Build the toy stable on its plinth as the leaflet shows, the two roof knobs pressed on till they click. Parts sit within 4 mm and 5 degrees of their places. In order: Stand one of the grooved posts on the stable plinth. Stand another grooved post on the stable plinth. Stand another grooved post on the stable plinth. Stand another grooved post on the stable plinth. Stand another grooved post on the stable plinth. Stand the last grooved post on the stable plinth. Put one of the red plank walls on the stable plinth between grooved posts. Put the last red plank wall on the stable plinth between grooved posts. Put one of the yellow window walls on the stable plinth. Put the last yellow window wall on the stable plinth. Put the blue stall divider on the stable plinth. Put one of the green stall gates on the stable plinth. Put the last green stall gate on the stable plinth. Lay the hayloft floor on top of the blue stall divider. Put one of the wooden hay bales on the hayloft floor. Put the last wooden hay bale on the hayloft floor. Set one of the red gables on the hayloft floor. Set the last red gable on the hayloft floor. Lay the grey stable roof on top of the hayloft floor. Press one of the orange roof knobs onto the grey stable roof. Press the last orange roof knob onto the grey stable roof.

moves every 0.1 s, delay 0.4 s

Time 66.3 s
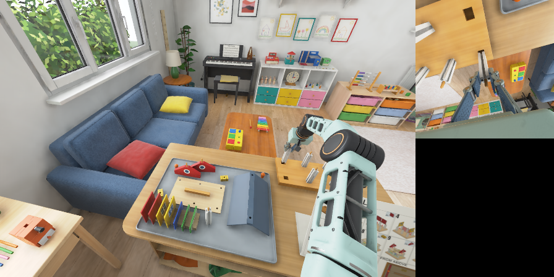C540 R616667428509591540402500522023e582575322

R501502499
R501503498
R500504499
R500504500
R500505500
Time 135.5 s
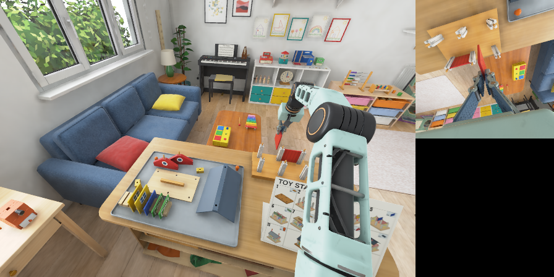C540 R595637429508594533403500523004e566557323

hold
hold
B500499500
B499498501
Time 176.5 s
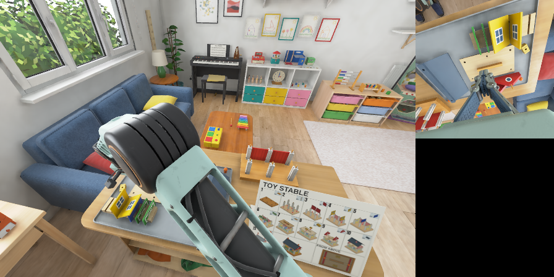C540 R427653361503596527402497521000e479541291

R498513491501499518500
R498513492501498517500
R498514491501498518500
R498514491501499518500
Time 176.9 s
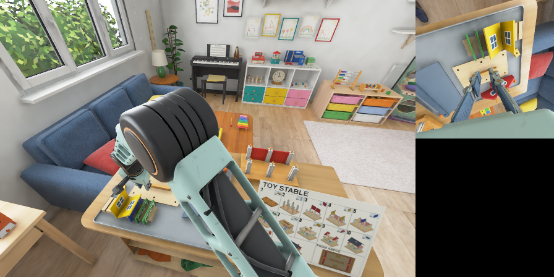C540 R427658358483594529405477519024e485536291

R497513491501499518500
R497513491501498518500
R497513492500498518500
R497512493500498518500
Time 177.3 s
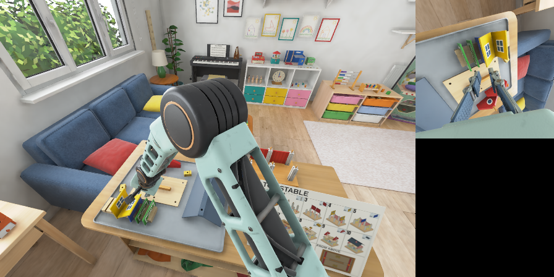C540 R426664354458585530414452516024e495534299

R496510494501498516500
R495510495501499513500
R492512497500499508500
R491515498500499504500
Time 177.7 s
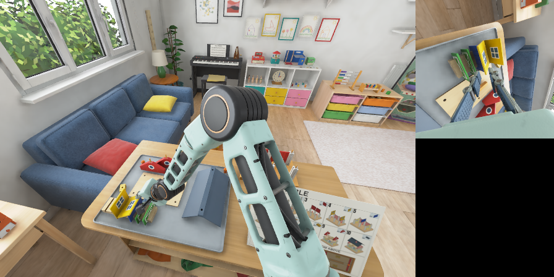C540 R424670351437571531429431514024e508542314

R491513500
R494509500
R496504501
hold
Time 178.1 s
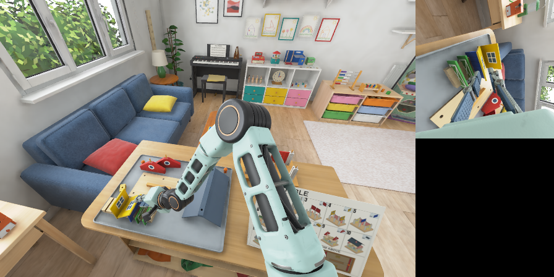C540 R421675349426560531441420512024e515557326

hold
hold
hold
R497504501500501501500
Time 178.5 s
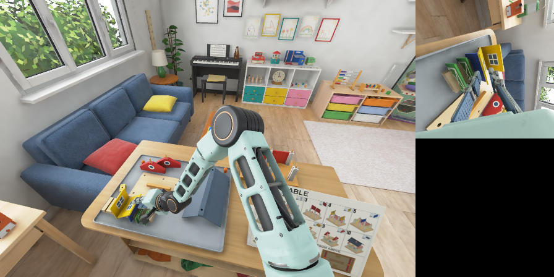C540 R419678349426560530441420512024e513559327

R493508502
R490510503500500501500
R488509503
R490508502
R492506502
R496503501
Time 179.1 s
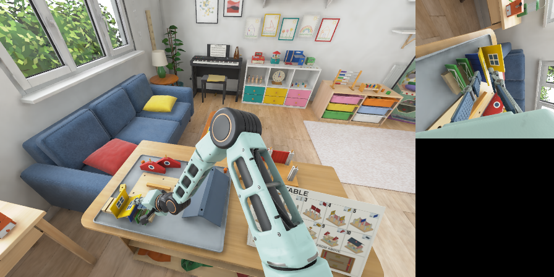C540 R418680350425559531442420512024e512561327

hold
hold
R500500500500500500476
hold
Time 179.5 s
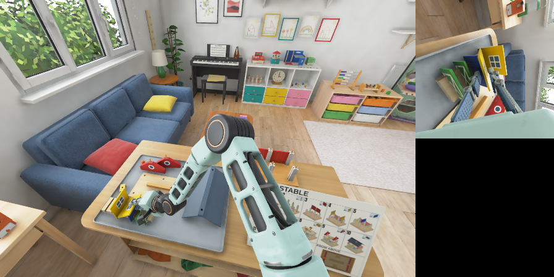C540 R414683351425559531442419512024e509566328

hold
hold
hold
hold
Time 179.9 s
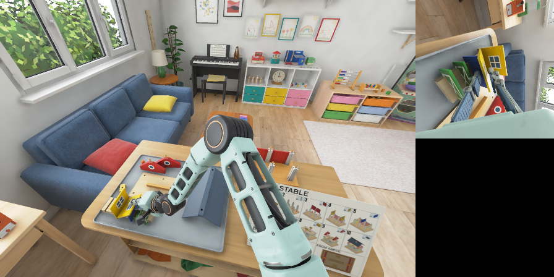C540 R413683351425559531442419512021e509566328

hold
hold
R501493501
R503485502
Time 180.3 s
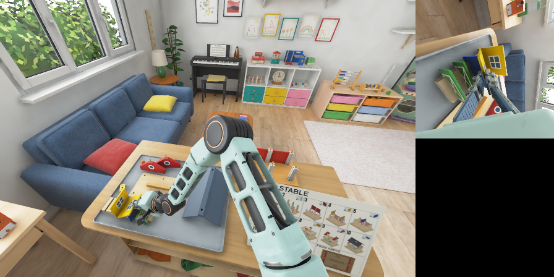C540 R413683351425559531442419512005e509566328

R506476505500500499500
R509472509501500498500
R516470517502501495500e510466485
R523471524503502493500e510464482
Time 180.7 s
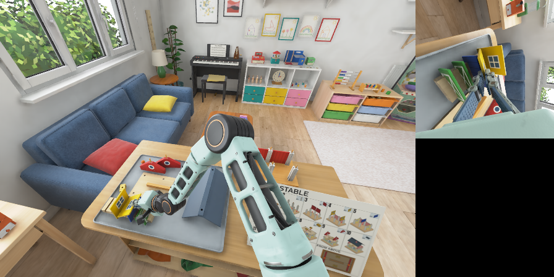C540 R414681351425559531442419512004e509565328

R527475531503502491500e512469483
R530481534503502490500e511475486
R531485535503502490500
R533487536503503490500
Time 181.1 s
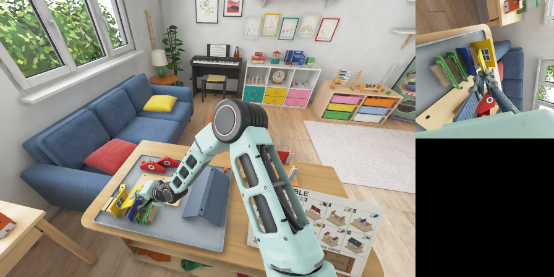C540 R419669357429562533438422511004e513554324

R534489535502503490500
R534490535502503489500
R535491534502503489500
R535491532501503490500
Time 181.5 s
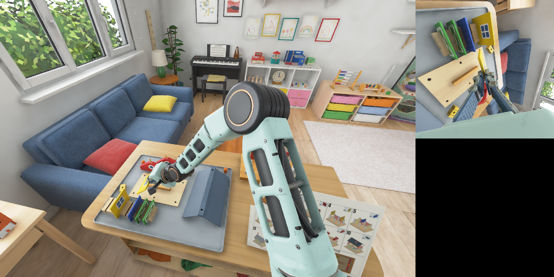C540 R433661371439570538427432510004e519543318

R538491532500503491500
R538492530500502491500
R539492529500502491500
R540491527500503491500
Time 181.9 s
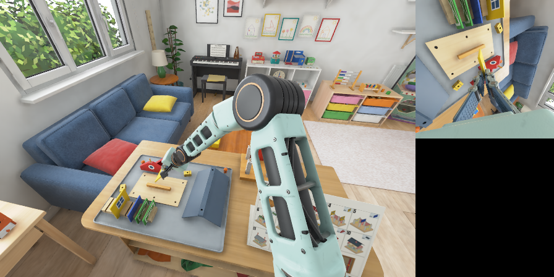C540 R448657386453578542418444512004e522538315

R541491525499502491500
R541491524498502491500
R542491523497502491500e514504504
R543490521497502492500
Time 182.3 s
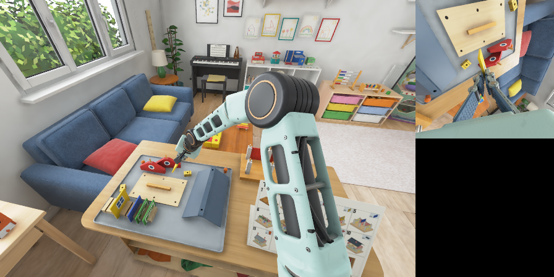C540 R465653399466584543412456515004e528538315

R545490519497501492500
R545490518497501492500
R546490516496501493500
R546491514495501494500
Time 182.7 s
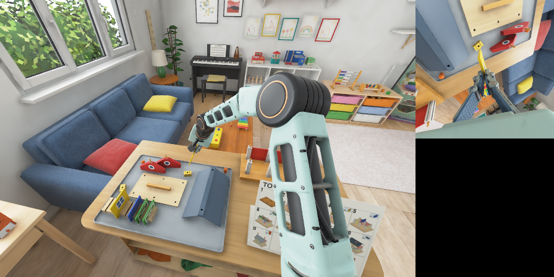C540 R484649409478589540407469519004e533539317

R546491512495501494500
R547490511495500493500
R546490509495500494500
R548491507494500495500
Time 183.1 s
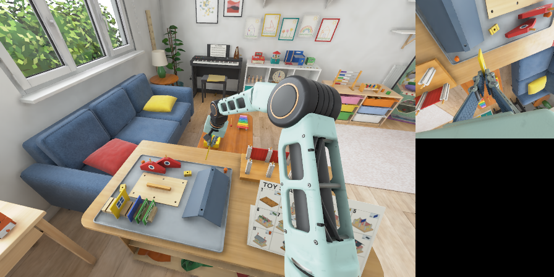C540 R504644416489593535404480522004e539541318

R548492505494499496500
R548494505494499496500
R549496504494499496500
R547499503494498497500
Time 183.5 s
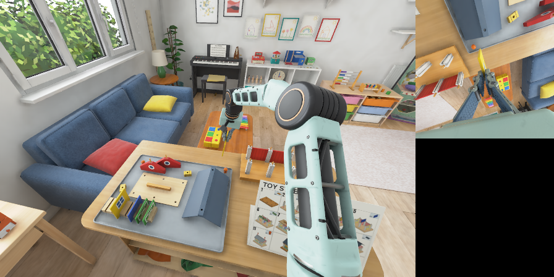C540 R524640421497596527403490523004e545544321

R541503502495498498500
R533507503497499499500
R522507503
R512506503
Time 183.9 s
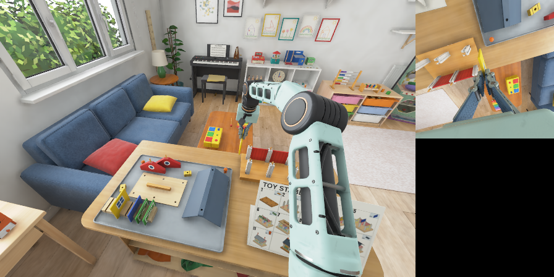C540 R546638422502598518402498522004e551551324

R505503502500500499500
hold
hold
hold
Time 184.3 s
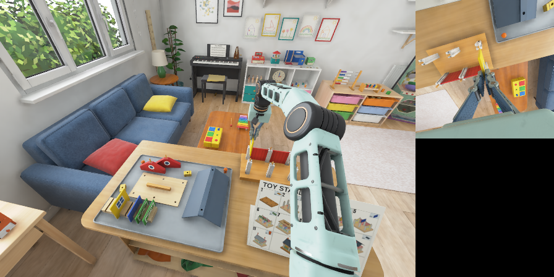C540 R558640423502599514402499521004e555558327

hold
hold
R499502499501499500500e505497496
R499504498502498501500
R500504499
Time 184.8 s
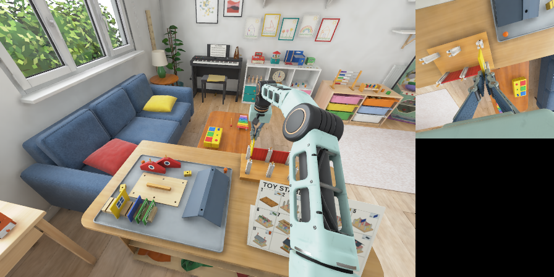C540 R559641424503599513402500521004e555560328

R500504500
R499505500
R500505500
R500505500
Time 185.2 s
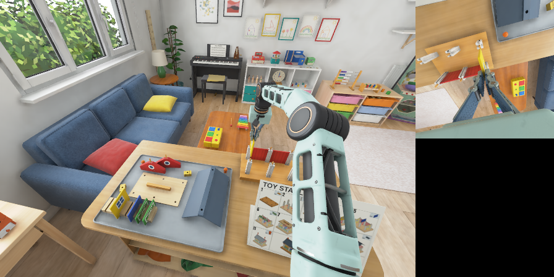C540 R559642423502599515402499519004e557558327

R500506500
R500506500
R500505500
R500505500
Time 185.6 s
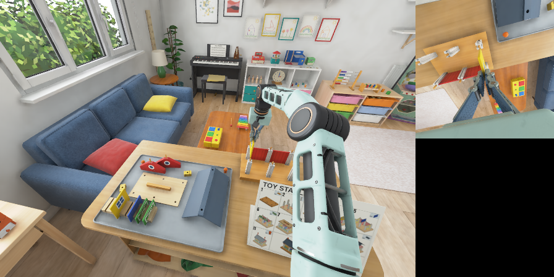C540 R559644423502599515402499519004e557559327

R500505499
R500505500
R500505500
R500505500
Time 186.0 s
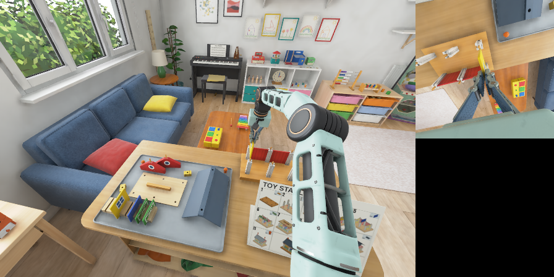C540 R559646423502599515402499519004e558560327

R500505500
R500505500
R500504500
R500502500
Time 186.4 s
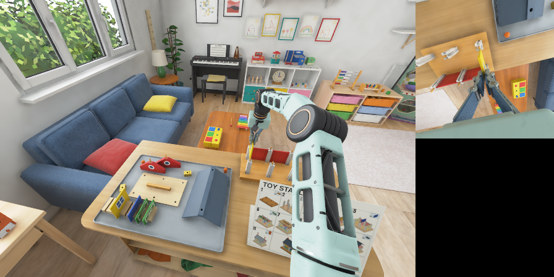C540 R559649423502599515402499519004e558560327

hold
hold
R500505500
R500512500
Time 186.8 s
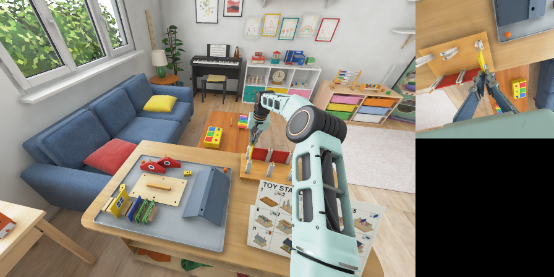C540 R559651423502599515402499519004e558561328

R500519500
R500523500
R500525500
R500524500
R500524500
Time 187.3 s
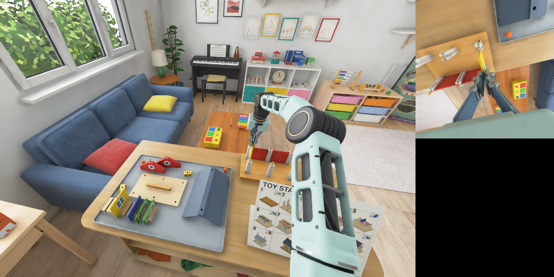C540 R559653423502599515402499519004e558562328

R500523500
R499519500
R499513501
R499510500
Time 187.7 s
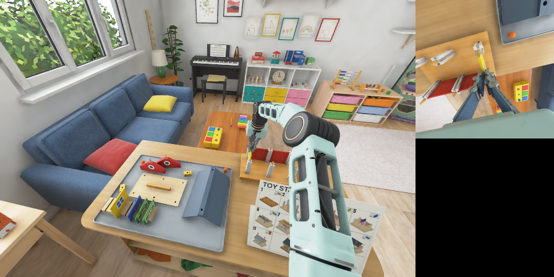C540 R559664423502599515402499519004e558567330

R500508500
hold
hold
R500500500500500500500
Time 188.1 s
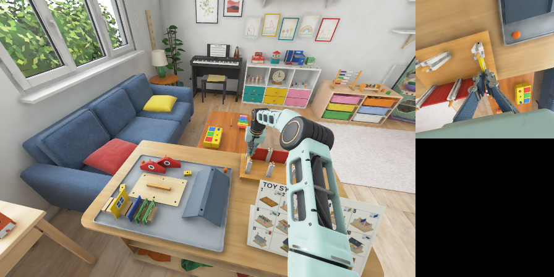C540 R559672424503599515402500519004e558571332

hold
hold
hold
R500500500500500500511
hold
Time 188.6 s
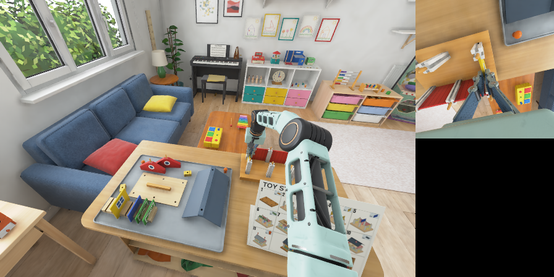C540 R559673424502599515402499519004e558572332

hold
hold
R500498500
R500492500
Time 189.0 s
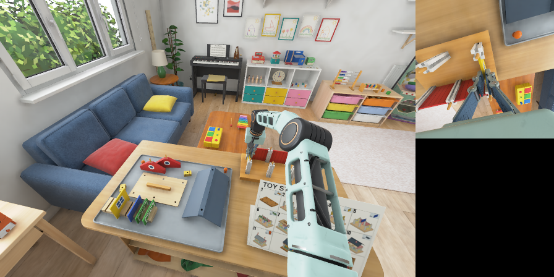C540 R559673424503599515402500519011e558572332

R497484499
R490473496
R480468492500500500503
R466473486
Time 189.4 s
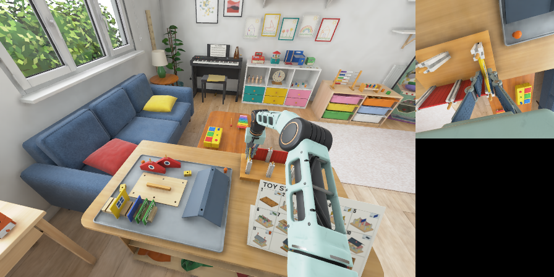C540 R559673424503599515402500519017e558572332

R456484482
R452493480
R451497480500500500500
R450499480
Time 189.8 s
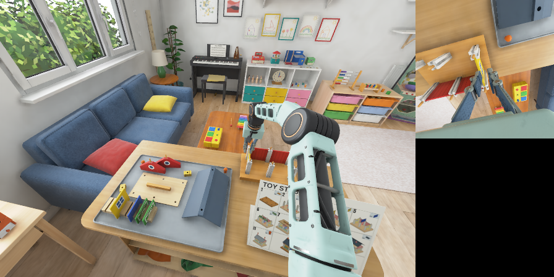C540 R553661421503599516402500519020e556563329

R450500480500500500500
R451500480
R450500479501500500500e477489494
R450499479
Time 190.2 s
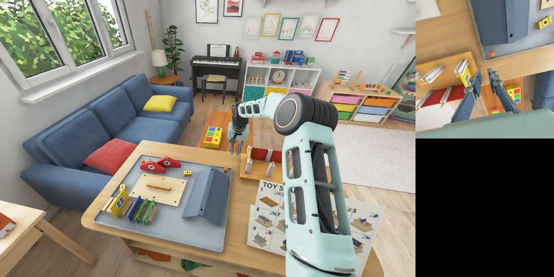C540 R531658413503599516402500519020e547552325

R451499480
R450500480500500500500
R450500480
R450500479500501500500
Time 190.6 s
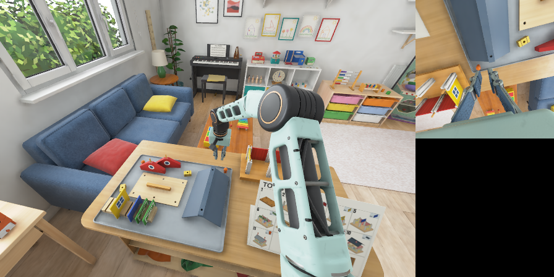C540 R509658404503598517402500519020e536546322

R452500480501501500500
R451500481501500500500
R451500480
R450500480500500500500
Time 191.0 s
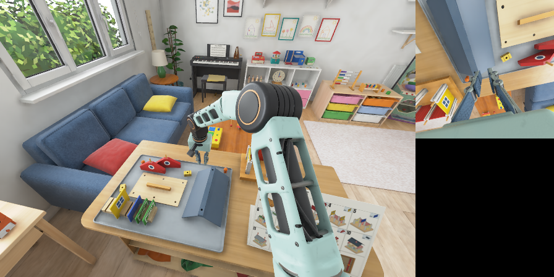C540 R487658395503598518402500520020e524543319

R451500480501500500500e473506494
R451500480e473508494
R451500480501500500500e472509493
R450500480e471511493
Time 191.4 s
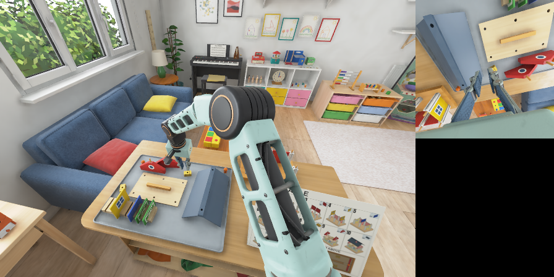C540 R466658386504598519402500520020e511543316

R450500480
R451500480500500500500
R451500480
R450501480
